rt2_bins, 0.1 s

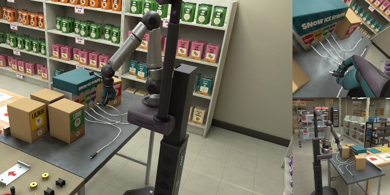R 341 98 192, 4 31 -95, 24 -93 -29, 11, tips 15 33 124, 24 58 126, 6 60 125, -10 43 55, -22 42 51. Base. Camera -471 1263 885, 38 -83 -41, -89 -45 9

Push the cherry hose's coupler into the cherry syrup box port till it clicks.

0 128 107 123 132 131 112 255 128 128 128 128 128 128 128 128 128 128 128 128 128 128 128 128 128 128
